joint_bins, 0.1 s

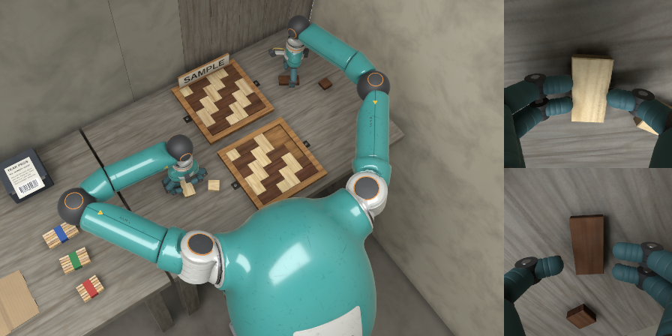R joints 119 62 -84 62 100 -89 46, 653 -285 33, 0 0 -100, 95 -32 0, 44, tips 0 -31 130, 12 30 131, -12 30 131. L joints 105 77 -66 134 -85 88 -6, 390 181 9, 0 0 -100, 4 -100 0, 30, tips 0 26 129, 12 -21 130, -12 -21 130. Torso joints 342. Base. Camera -292 314 1423, 42 -22 -88, -37 -93 5

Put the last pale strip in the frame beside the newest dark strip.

128 128 128 128 128 128 128 91 128 128 128 128 128 128 128 128 128 130 128 129 128 130 129 128 28 128 128 128 128 129 127 128 128 128 128 128 128 128
